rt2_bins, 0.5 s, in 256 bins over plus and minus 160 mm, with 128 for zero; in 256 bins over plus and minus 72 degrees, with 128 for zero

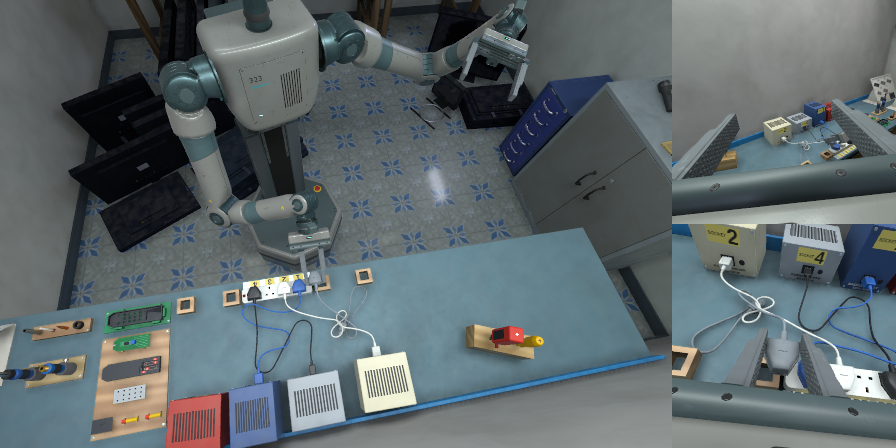R 601 -113 120, 76 -23 -61, -29 -96 0, 45. L 437 488 549, 63 -77 -7, -76 -64 11, 128. Base. Camera 860 -199 1150, -36 21 -91, 45 89 3

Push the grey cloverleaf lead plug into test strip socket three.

0 102 43 127 128 128 128 186 128 128 128 128 128 128 0 128 128 128
